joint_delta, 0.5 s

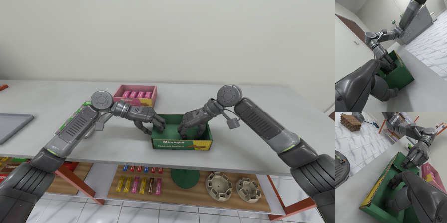R joints 77 28 -53 88 91 -84 -43, 529 -60 798, 1 1 -100, -8 100 1, 31, tips 14 24 124, 24 70 125, 6 70 125, -10 40 66, -21 39 59. L joints 65 36 -40 90 108 -74 -55, 528 85 822, 1 -43 -90, 3 90 -43, 39, tips 15 -21 124, 23 -74 125, 6 -74 125, -10 -42 63, -22 -39 60. Torso joints 141. Base. Head 4 28. Camera 198 6 1222, 75 6 -66, 7 -100 -2

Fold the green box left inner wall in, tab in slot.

R494501501497501504492501t499501500i500500500m500500500r500500501l500500500 L524481463499454491538497t500500500i500504500m501503500r500502504l500501500 T498 B500500500
